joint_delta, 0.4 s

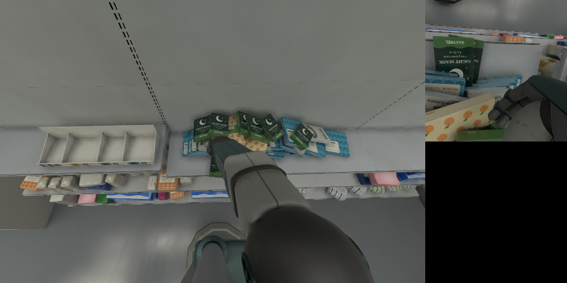R joints -102 32 110 7 -122, -20 578 254, 36 77 -52, -65 -19 -74, 35, tips 15 22 124, 21 72 125, 4 72 125. Torso joints 938. Base. Head 90 62. Camera -60 238 890, 0 47 -88, 100 0 0

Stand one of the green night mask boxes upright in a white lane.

R505582413558210501t500499500i500501500m500500500 B500500500 E499500
